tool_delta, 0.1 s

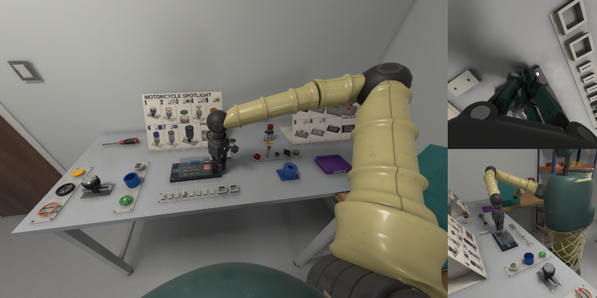R -21 499 491, 0 100 0, -65 0 -76, 8. Base. Head -20 39. Camera 534, 0 63 78, 100 0 0

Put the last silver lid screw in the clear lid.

R498508501500500548492 B500500500
